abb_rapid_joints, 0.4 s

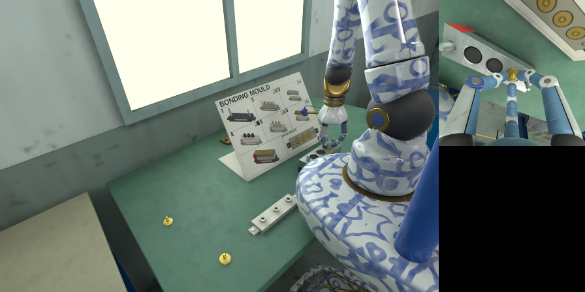R joints 18 21 -20 142 21 20 33, 289 -169 896, 0 1 -100, 0 -100 -1, 17, tips 0 -16 146, 16 9 146, -14 8 146. Torso joints 577. Base. Camera -94 533 1375, 72 -46 -52, -59 -80 -12
MoveAbsJ [18.1,20.7,-19.9,141.6,21.0,20.4,33.3], vmax, fine, tool0;
g_MoveTo 17.3;
Set_thumb [0.0,-16.0,146.2];
Set_index [15.6,8.9,146.3];
Set_middle [-13.7,8.1,146.4];
Set_torso [576.8];
Set_base [0.0,0.0,0.0];

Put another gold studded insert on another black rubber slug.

MoveAbsJ [1.6,11.7,-26.1,142.8,11.2,27.5,51.7], vmax, fine, tool0;
g_MoveTo 34.7;
Set_thumb [0.0,-24.9,146.2];
Set_index [22.6,12.9,146.3];
Set_middle [-21.6,12.5,146.4];
Set_base [0.1,0.1,0.0];
